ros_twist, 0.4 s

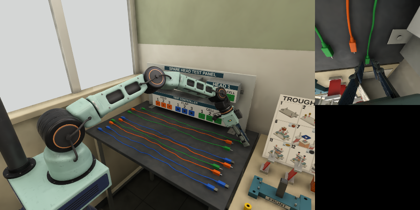R 706 -392 25, 16 -55 -82, 96 27 0, 28. Base. Camera -134 -508 570, 71 57 -41, 62 -79 -3

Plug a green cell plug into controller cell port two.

twist: {linear: {x: -0.004, y: 0.044, z: 0.004}, angular: {x: -0.01, y: 0.01, z: -0.15}}
gripper: {position: 0.028}
cmd_vel: {linear: {x: 0.000, y: 0.000}, angular: {z: 0.000}}
